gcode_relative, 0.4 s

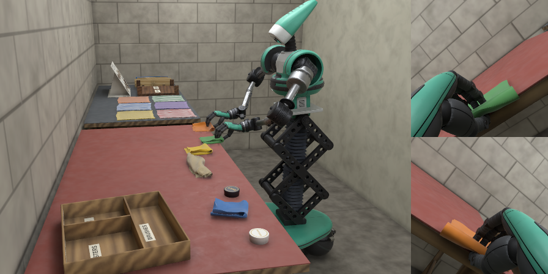R 440 -207 17, 67 6 -74, 74 5 67, 13, tips 15 31 124, 21 61 125, 4 58 125, -13 59 122, -28 61 110. L 435 46 15, 67 -1 -74, -74 2 -67, 14, tips 15 -31 124, 21 -60 125, 4 -60 125, -13 -59 122, -28 -61 110. Base. Camera 847 2155 641, -15 -95 -28, -99 16 0

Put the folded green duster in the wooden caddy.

T1 G91 G1 X-2.0 Y-0.2 Z0.7 A0.0 B0.0 C0.0 S3.3
T1 M100 (thumb) 0.8 7.2 -1.4
T1 M100 (index) 0.0 -4.2 -0.9
T1 M100 (middle) 0.0 -2.2 -0.5
T1 M100 (ring) 0.0 -3.3 0.0
T1 M100 (little) -0.1 -3.3 0.0
T2 G91 G1 X-1.7 Y-0.1 Z0.7 A0.0 B0.0 C0.0 S3.7
T2 M100 (thumb) 0.1 -6.0 -0.9
T2 M100 (index) 0.0 3.0 -0.4
T2 M100 (middle) 0.0 0.9 0.0
T2 M100 (ring) 0.0 2.4 0.0
T2 M100 (little) 0.0 2.5 0.0
